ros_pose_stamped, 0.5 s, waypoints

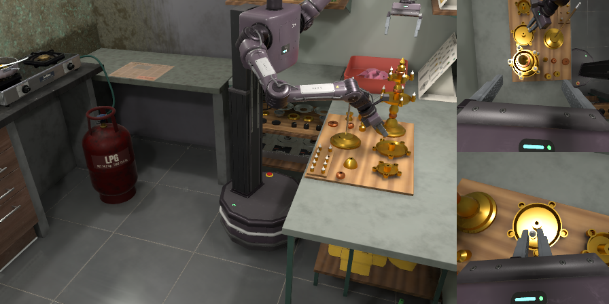R 642 -46 883, 48 38 -79, 63 -78 0, 14. L 570 206 1235, 6 -35 -93, -99 -17 0, 110. Base. Camera 1108 -1688 1763, -54 67 -51, 79 61 -4
right_pose: {position: {x: 0.6415, y: -0.0460, z: 0.8830}, orientation: {x: -0.892, y: -0.315, z: -0.305, w: 0.107}}
right_gripper: {position: 0.0145}
left_pose: {position: {x: 0.5701, y: 0.2060, z: 1.2353}, orientation: {x: 0.753, y: -0.633, z: 0.138, w: 0.116}}
left_gripper: {position: 0.1100}
base: {forward: 0.0000, left: 0.0000, turn_left: 0.000}

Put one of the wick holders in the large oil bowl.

right_pose: {position: {x: 0.6889, y: 0.0226, z: 0.8523}, orientation: {x: -0.884, y: -0.337, z: -0.303, w: 0.113}}
right_gripper: {position: 0.0000}
left_pose: {position: {x: 0.5701, y: 0.2072, z: 1.2352}, orientation: {x: 0.753, y: -0.633, z: 0.138, w: 0.116}}
